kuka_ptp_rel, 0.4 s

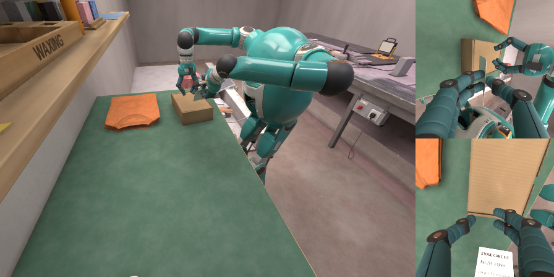R joints 97 43 -66 93 -87 96 62, 477 -62 174, 0 1 -100, -99 -15 0, 30, tips 0 -24 146, 12 23 147, -12 23 146. L joints 90 76 -70 109 -47 50 -51, 453 87 239, 1 -76 -65, 0 -65 76, 0, tips 0 9 145, 12 -8 146, -12 -7 145. Torso joints 466. Base. Camera 766 805 585, -33 -71 -62, -91 41 1

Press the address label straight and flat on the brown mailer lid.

R: PTP_REL {A1 0.07, A2 -0.16, A3 -0.04, A4 -0.11, A5 -0.02, A6 0.04, A7 0.06}
R: GRIP(30.4)
L: PTP_REL {A1 -0.12, A2 0.12, A3 0.06, A4 -0.01, A5 0.13, A6 0.05, A7 -0.20}
L: GRIP(0.2)
SET_base({forward -2.5, left -16.2, turn_left -0.45})
